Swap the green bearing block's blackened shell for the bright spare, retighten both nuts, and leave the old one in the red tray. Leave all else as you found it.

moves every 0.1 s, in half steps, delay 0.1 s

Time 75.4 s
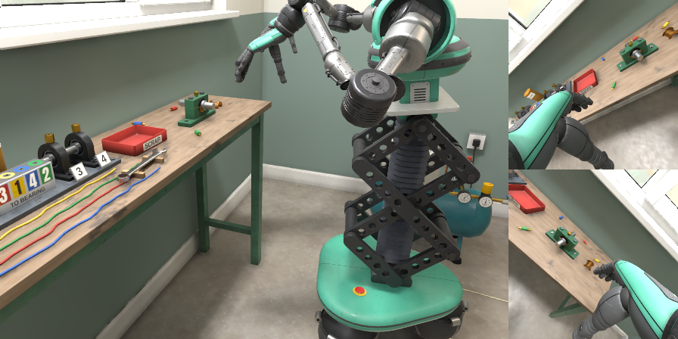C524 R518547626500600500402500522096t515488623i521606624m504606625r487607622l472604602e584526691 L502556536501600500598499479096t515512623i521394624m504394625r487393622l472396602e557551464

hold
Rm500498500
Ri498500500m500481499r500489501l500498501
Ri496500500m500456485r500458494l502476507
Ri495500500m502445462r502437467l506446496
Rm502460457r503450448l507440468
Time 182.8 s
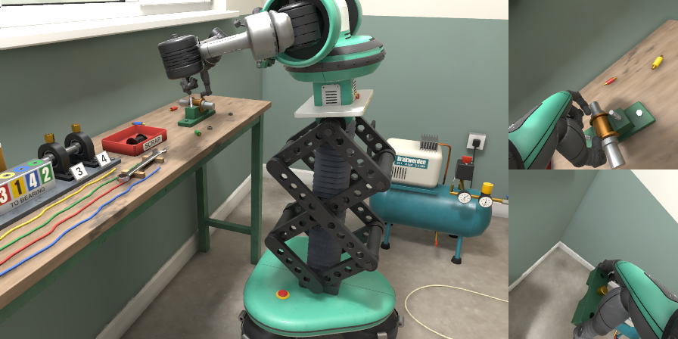C524 R507573709500600500534500594096t515491623i521613620m505611625r488603622l471604603e584522687 L447586605500600500593500463026t516481606i517425607m506455563r490457556l478458551e452538512

L487468445m500502507r500501504l501502505
R499494497 L478480421m500501507r500502507l500501503
R494494490 L473488405m500500505l501502504
R488494480 L473492398m500499504r500501505e526482393
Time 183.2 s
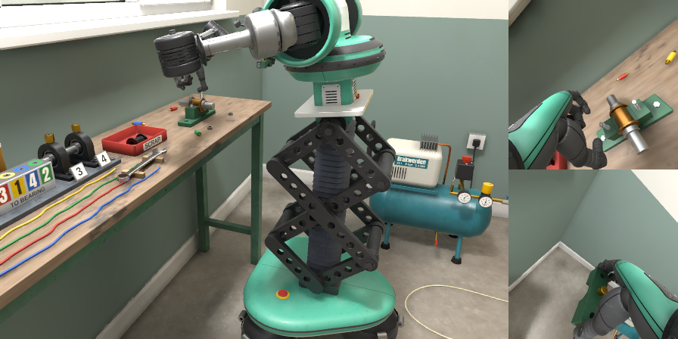C524 R507573709500600500534500594096t515491623i521613620m505611625r488603622l471604603e584522687 L444580593500600500593500463029t516484607i516422607m506457571r490459562l478460556e453535501

R479494460 L474494396r500500502l501501503e534478391
R469496446 L473494398500498500500m500500501r500500502e543478394
R460496432 L473494398r500500501e554478395
R453496424 L471492397
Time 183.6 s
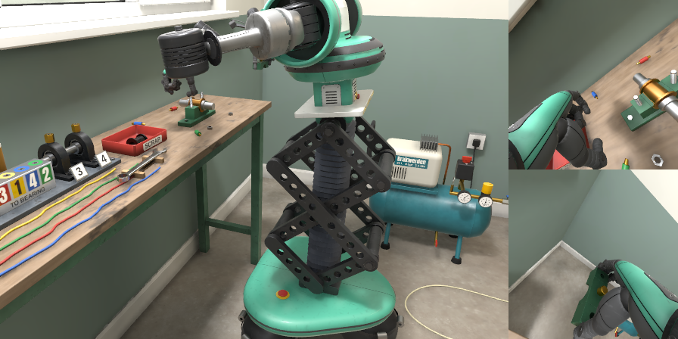C524 R502573700500600500534500594096t515491623i521613620m505611625r488603622l471604603e578519688 L438579571500600500593500463029t516484607i516422607m506456574r490460566l479461559e460531478

R451496420 L471494397
R449496419 L473494398
R451496420 L473494400500498500500
R451496420499502502500 L476494408
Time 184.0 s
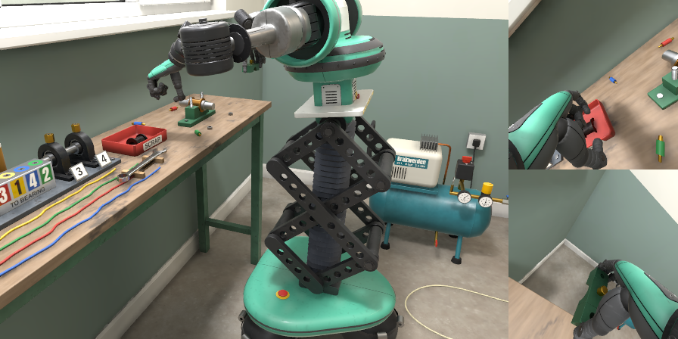C524 R491574683500600500534500594096t515491623i521613620m505610625r488603622l471604603e562511689 L432577549500600500593500464029t516484607i516422607m506456574r490460566l479461559e475526458

R453496421 L482496430
R451496420500500500500 L489496455
R451496420 L494498478
R450496422e414472461
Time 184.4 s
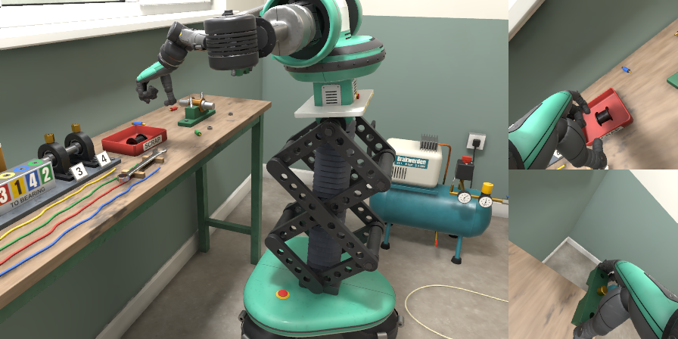C524 R481574666500600500535499594096t515491623i521613620m505610625r488603622l471604603e543506686 L429577536500600500593500464029t516484607i516422607m506456574r490460566l479461559e487522449

R450496422e416474458
R453496421e419470448
R454498419e424470444
R453496421e428482441
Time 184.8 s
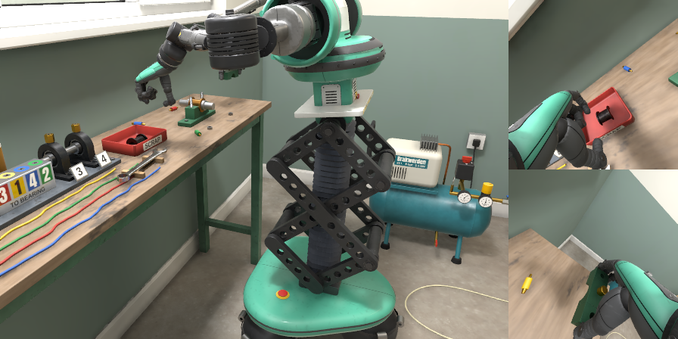C524 R471574649501600500535499594096t515491623i521613620m505610625r488603622l471604603e525501677 L428577536500600500593500464029t516484607i516422607m506456574r490460566l479461559e488521449

R451494420e433480435
R453498421e436484430
R450496422e442492431
R450494422e446506433
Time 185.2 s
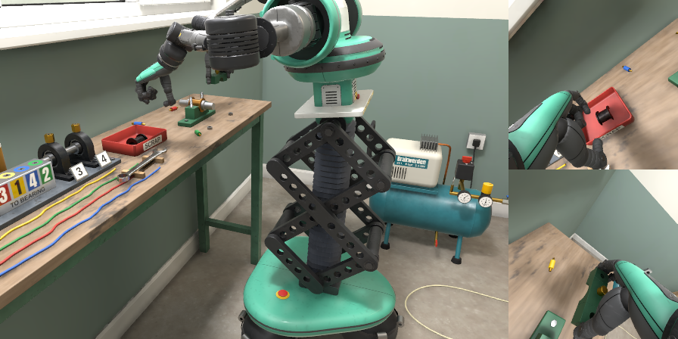C524 R460574632501600500535499594096t515491623i521613620m505610625r488603622l471604603e510497663 L428577536500600500593500464029t516484607i516422607m506456574r490460566l479461559e488522449

R454496422499500502500e450508430
R458500424
R461498430
R468502439
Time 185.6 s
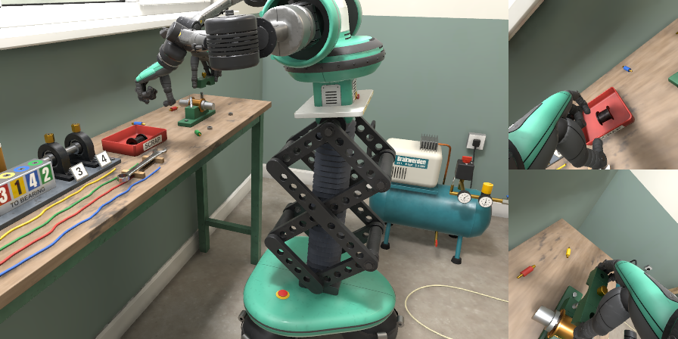C524 R450574616500600500535500594096t515491623i521613620m505610625r488603622l471604603e499499648 L428577536500600500593500464029t516484607i516422607m506456574r490460566l479461559e488522449

R477502451
R484502463
R492502477
R496500486
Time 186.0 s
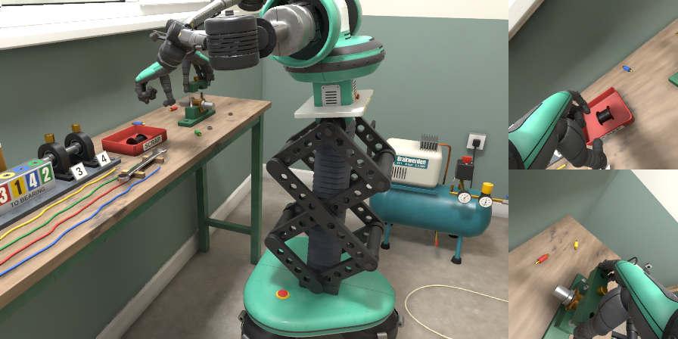C524 R445576606500600500535500594096t515491623i521613620m505610625r488603622l471604603e494502638 L428577536500600500593500464029t516484607i516422607m506456574r490460566l479461559e488522449

hold
hold
hold
hold
hold
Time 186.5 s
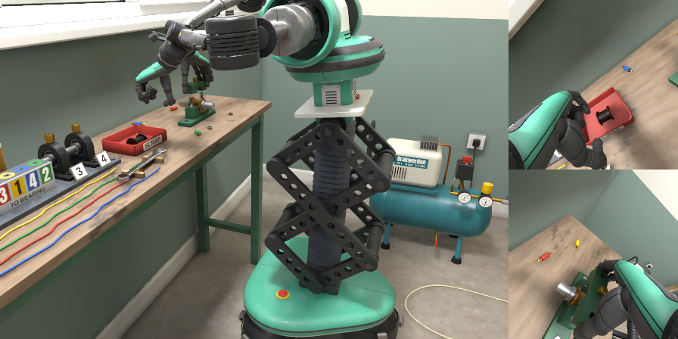C524 R445576605500600500535500594096t515491623i521613620m505610625r488603622l471604603e493503636 L428577536500600500593500464029t516484607i516422607m506456574r490460566l479461559e488522449

R502496501
hold
hold
Rt498522502i498474506m500479502
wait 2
R502498501503500499500
R504504500504500497500
R504508500505500496500
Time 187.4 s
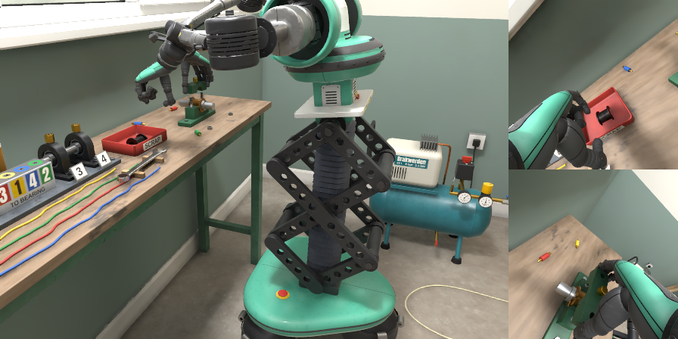C524 R445577605500600500535500594096t515491623i521613620m505610625r488603622l471604603e493503636 L428577536500600500593500464029t516484607i516422607m506456574r490460566l479461559e488522449

R504510500504502497500
R503510499503500499500
R501506498
R500502500
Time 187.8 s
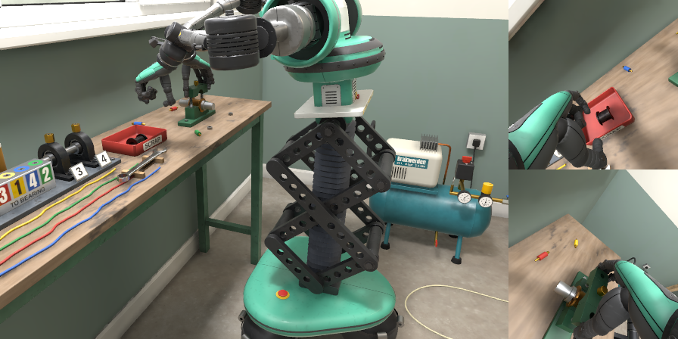C524 R446580606502600503536496593096t515491623i521613620m505610625r488603622l471604603e492505634 L428577536500600500593500464029t516484607i516422607m506456574r490460566l479461559e488522449

hold
hold
L500498500
hold
R500504500
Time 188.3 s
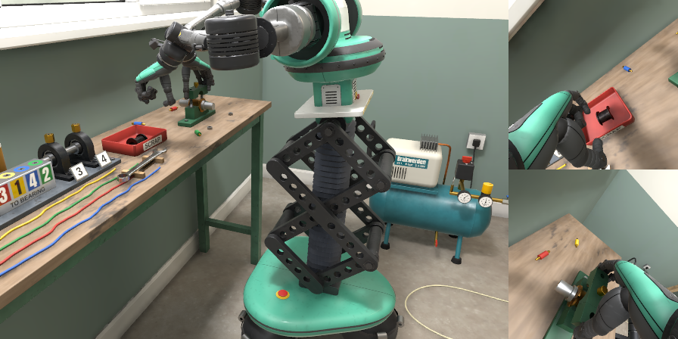C524 R446581606502600503535496593096t515491623i521613620m505610625r488603622l471604603e492505634 L428577536500600500593500464029t516484607i516422607m506456574r490460566l479461559e488522449

R501512498
R501514498
R500510500
R500506500
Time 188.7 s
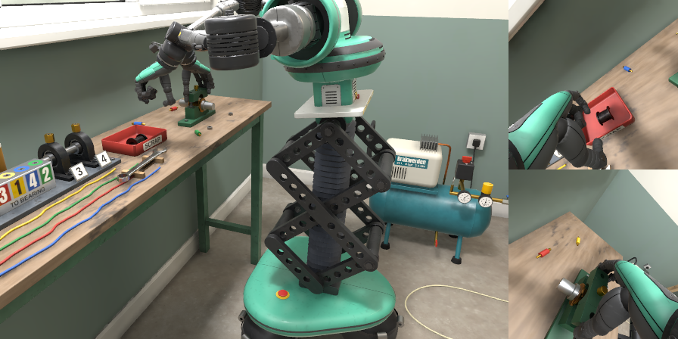C524 R446584605502600503535496593096t515491623i521613620m505610625r488603622l471604603e492507634 L428577536500600500593500464029t516484607i516422607m506456574r490460566l479461559e487522449

R500502500
R500500500
R503500499
R501500498
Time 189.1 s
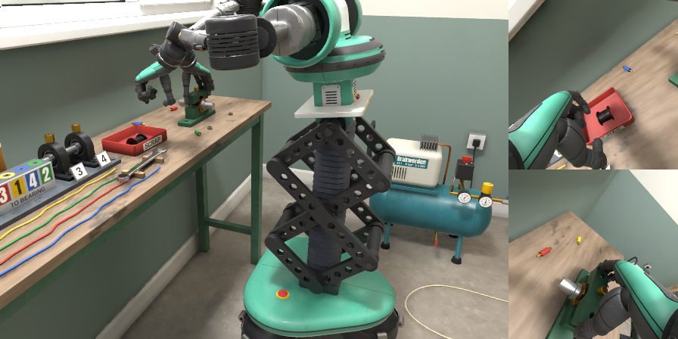C524 R446585606502600503536496593096t515491623i521613620m505610625r488603622l471604603e492508634 L428577536500600500593500464029t516484607i516422607m506456574r490460566l479461559e487522449

R498500499
R500502500
R500504500
R500504500
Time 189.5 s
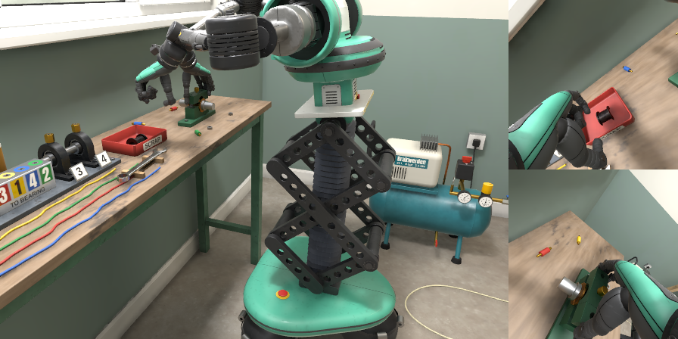C524 R446585606502600503536496593096t515491623i521613620m505610625r488603622l471604603e492508634 L428577536500600500593500464029t516484607i516422607m506456574r490460566l479461559e487522449

hold
hold
R500498500t497522502i500474507r501501499
R500494500
R500490500
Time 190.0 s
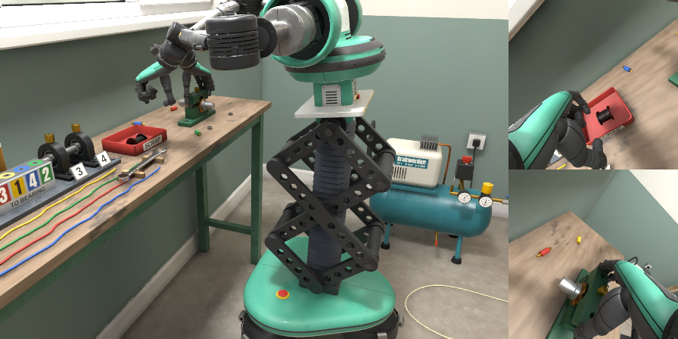C524 R446585606502600503535496593096t515491623i521613620m505611625r488603622l471604603e492508634 L428577536500600500593500464029t516484607i516422607m506456574r490460566l479461559e487522449

R500486500i499472506r501504499
hold
hold
Ri499474506m500480502r501498500
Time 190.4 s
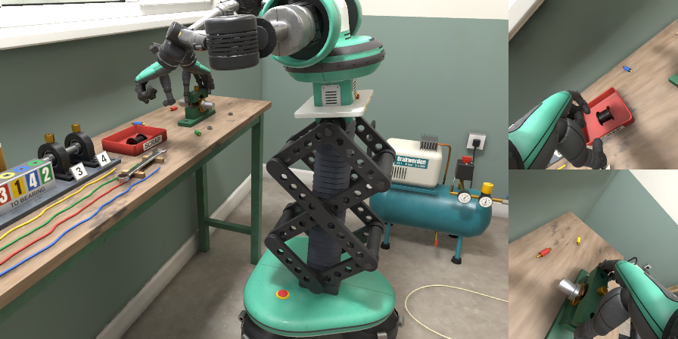C524 R446584606502600503535496593096t514491623i521612620m505610625r488606621l471604603e492507634 L428577536500600500593500464029t516484607i516422607m506456574r490460566l479461559e487522449

hold
hold
R503490499t499522502r501502500
R503488499
R503494499
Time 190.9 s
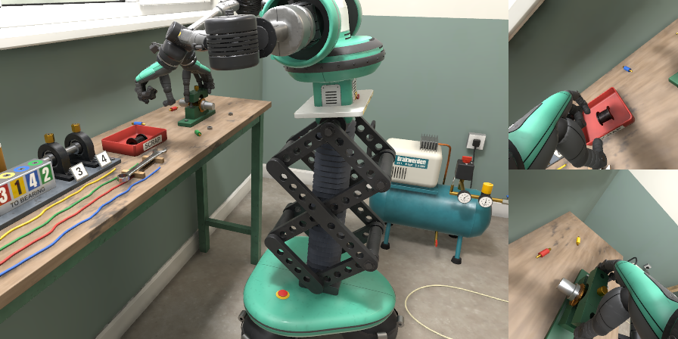C524 R446583606502600503535496593096t515491623i522612620m505610625r488605621l471604603e492507634 L428577536500600500593500464029t516484607i516422607m506456574r490460566l479461559e487522449

R503504499m499480502r501497501
R501506498
R500504500
R503502499
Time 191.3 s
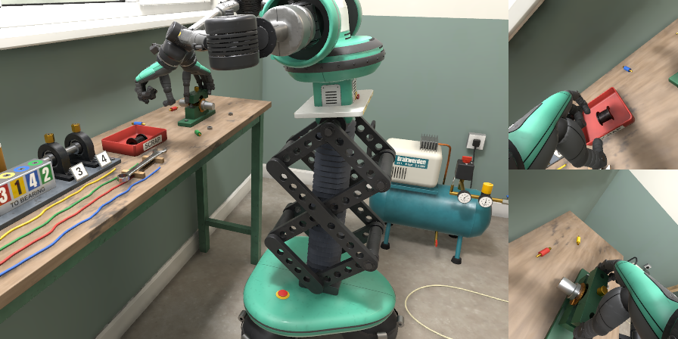C524 R446584605502600503535496593096t515491623i521612620m505610625r488604622l471604603e492507634 L428577536500600500593500464029t516484607i516422607m506456574r490460566l479461559e487522449

hold
R501500498
hold
R501502498
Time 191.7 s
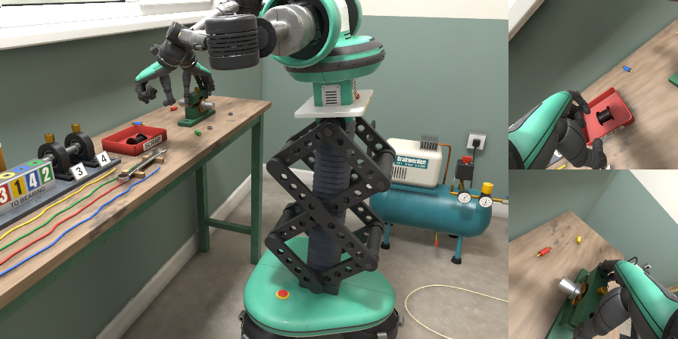C524 R446585606502600503535496593096t515491623i521612620m505610625r488604622l471604603e492508634 L428577536500600500593500464029t516484607i516422607m506456574r490460566l479461559e487522449

R501504498
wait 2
R501500498
R501494498
R501490498
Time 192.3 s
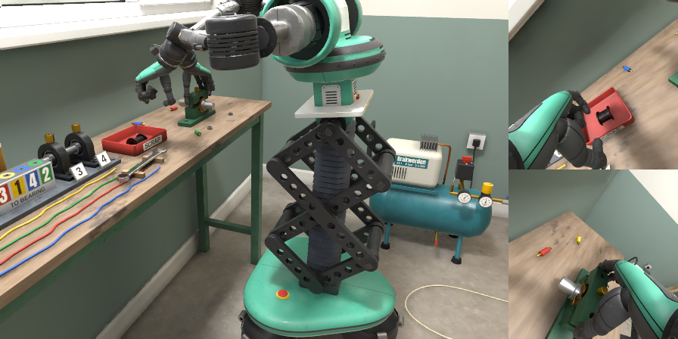C524 R446585606502600504535496593096t516491623i521612620m505610625r488604622l471604603e492508634 L428577536500600500593500464029t516484607i516422607m506456574r490460566l479461559e487522449

R501486498
hold
hold
hold
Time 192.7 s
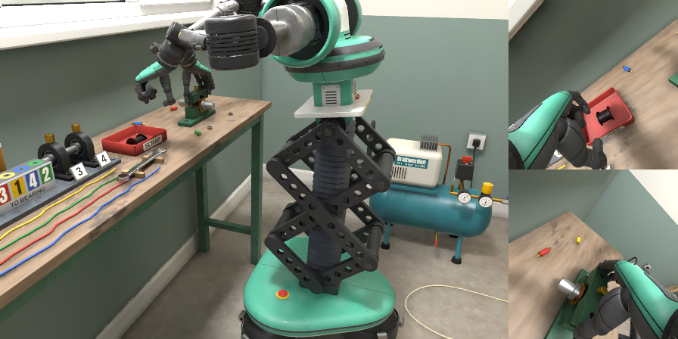C524 R446584605502600503535496593096t516491623i521612620m505610625r488604622l471604603e492507634 L428577536500600500593500464029t516484607i516422607m506456574r490460566l479461559e487522449

hold
R499490502
R497488501
R497494501
R497504501
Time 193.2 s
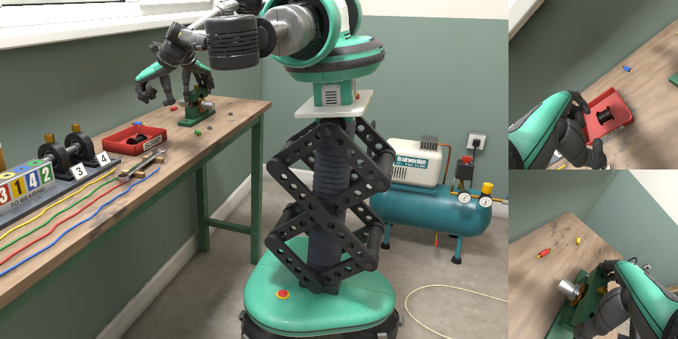C524 R446583606502600503535496593096t515491623i521612620m504610625r488604622l471604603e492507634 L428577536500600500593500464029t516484607i516422607m506456574r490460566l479461559e488522449

R497506501
R497504501
R500502500
R503500499
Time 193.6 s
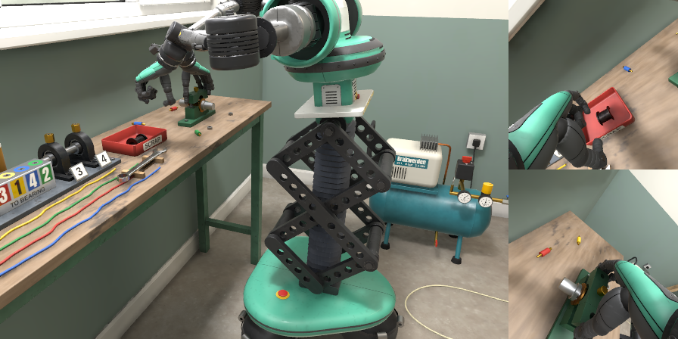C524 R446585606502600503536496593096t515491623i521612620m504610625r487604622l471604603e492508634 L428577536500600500593500464029t516484607i516422607m506456574r490460566l479461559e488522449

R500500500
R497502501
R498504499
hold
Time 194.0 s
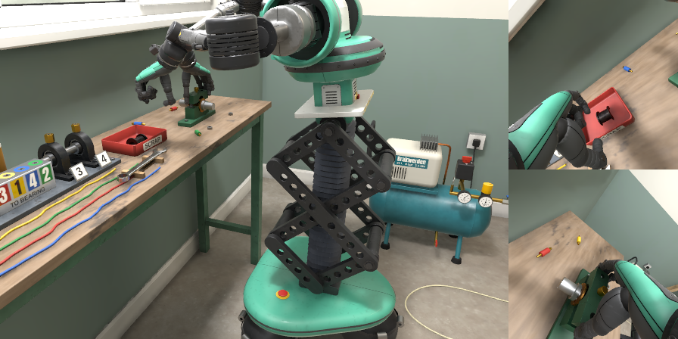C524 R446585606502600503536496593096t514491623i521612620m504610625r487604622l471604603e492508634 L428577536500600500593500464029t516484607i516422607m506456574r490460566l479461559e487522449

R498504499
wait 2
R500500500
R500494500
R498490499
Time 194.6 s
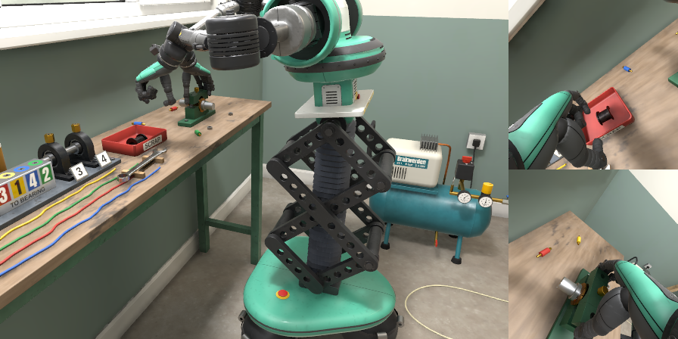C524 R446585606502600504536496593096t514491623i521612620m504610625r487604622l471604603e492508634 L428577536500600500593500464029t516484607i516422607m506456574r490460566l479461559e487522449

R498488499
R500488500t498522502r503499500
hold
hold
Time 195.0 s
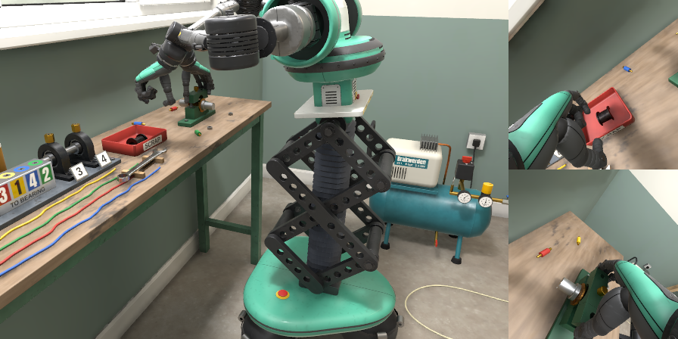C524 R446584606502600503536496593096t514491623i521612620m504610625r488604622l471604603e492508634 L428577536500600500593500464029t516484607i516422607m506456574r490460566l479461559e487522449

hold
R503490499
R506488497
R505496498
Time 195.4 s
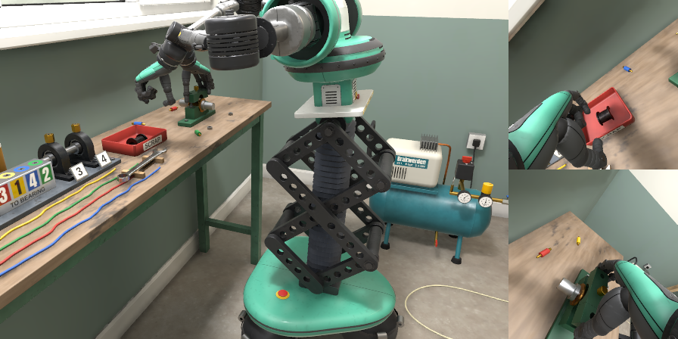C524 R446584606502600503535496593096t514491623i522612620m505610625r488604622l471604603e492507634 L428577536500600500593500464029t516484607i516422607m506456574r490460566l479461559e488522449

R503504499
R503506499
R501504498
R503502499
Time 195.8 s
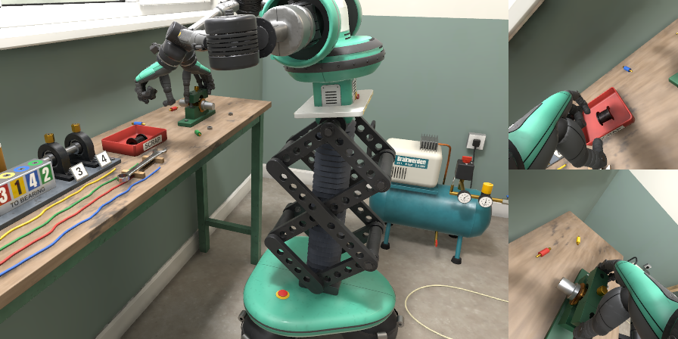C524 R446584605502600503535496593096t516491623i522612620m505610625r488604622l471604603e492508634 L428577536500600500593500464029t516484607i516422607m506456574r490460566l479461559e487522449

R505500498
R504500497
R501500498
R501502498
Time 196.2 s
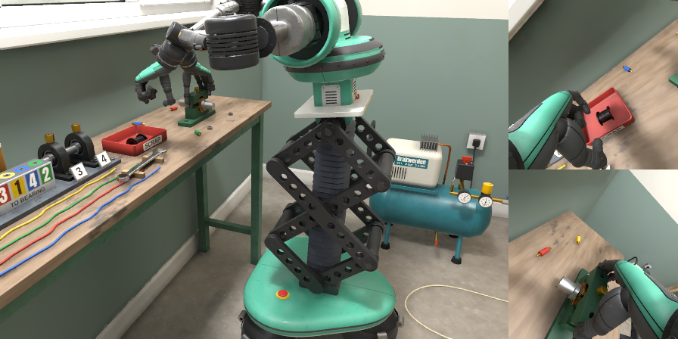C524 R446585606502600503536496593096t516491623i522612620m505610625r489604622l471604603e492508634 L428577536500600500593500464029t516484607i516422607m506456574r490460566l479461559e487522449

R503504499
hold
hold
hold
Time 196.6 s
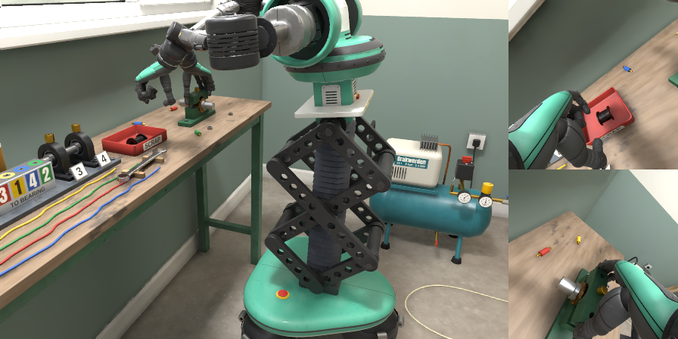C524 R446585606502600504535496593096t516491623i522612620m505610625r489604622l471604603e492508634 L428577536500600500593500464029t516484607i516422607m506456574r490460566l479461559e487522449

R504500497
R504494497
R503490499
R503486499
hold
